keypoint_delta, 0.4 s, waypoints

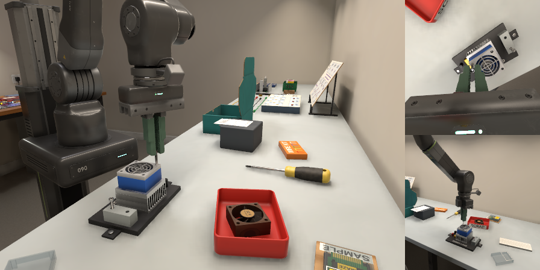R -93 170 481, -1 100 0, -77 0 -64, 8. Camera 1089, 0 29 96, 100 1 0

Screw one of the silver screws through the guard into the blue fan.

R500508500494501496505501505
